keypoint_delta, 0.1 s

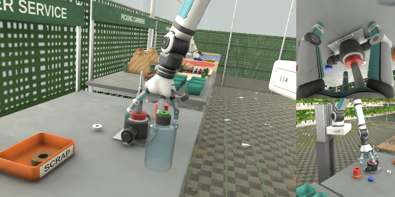R 36 277 770, -21 98 3, -97 -21 13, 158, tips 0 -89 147, 86 -28 147, 53 73 146, -53 73 147, -86 -28 147. Base. Camera 353, 2 27 96, 100 -9 0

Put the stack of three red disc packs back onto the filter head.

R501500500495499501504501499t500501500i499500500m500500500r500500500l501500500 B500500500
